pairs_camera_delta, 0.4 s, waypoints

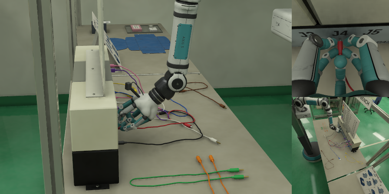R -83 104 1583, -74 65 18, 49 34 80, 22, tips 0 -24 146, 23 -8 147, 8 8 145, 13 -17 93, -10 -5 145. Base. Camera 716, 0 -94 -35

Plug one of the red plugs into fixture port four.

position x=-5 y=-1 z=-1 rotation rx=+0.1 ry=-0.2 rz=+0.2 grip=-15 thumb thumb_x=+0 thumb_y=+0 thumb_z=+0 index index_x=+0 index_y=+0 index_z=+0 middle middle_x=-10 middle_y=-10 middle_z=-8 ring ring_x=+0 ring_y=+0 ring_z=+0 little little_x=+13 little_y=+6 little_z=-8 | base forward=+0 left=+0 turn_left=+0.0
